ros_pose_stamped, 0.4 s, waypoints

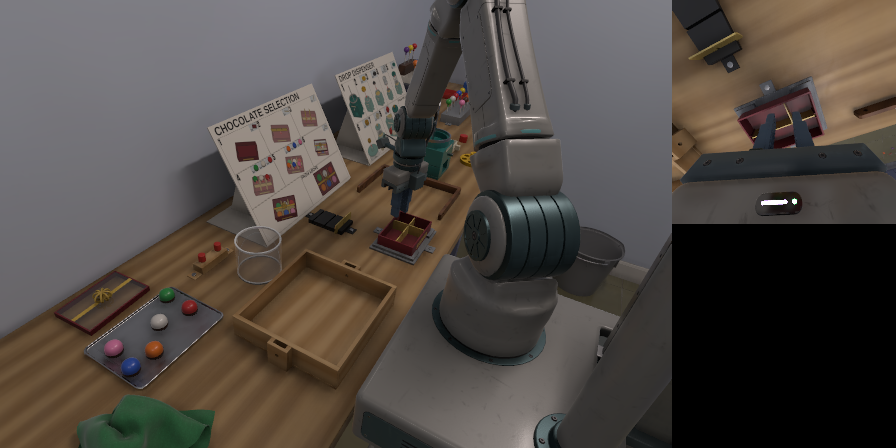R 341 -351 74, 0 0 -100, -30 -95 0, 24. Base. Camera 50 521 636, 39 -73 -56, -86 -50 6
pose: {position: {x: 0.3411, y: -0.3510, z: 0.0743}, orientation: {x: 0.988, y: -0.152, z: -0.001, w: 0.001}}
gripper: {position: 0.0238}
base: {forward: 0.0000, left: 0.0000, turn_left: 0.000}

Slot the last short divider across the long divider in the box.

pose: {position: {x: 0.3855, y: -0.3362, z: 0.0767}, orientation: {x: 0.926, y: -0.376, z: -0.001, w: 0.001}}
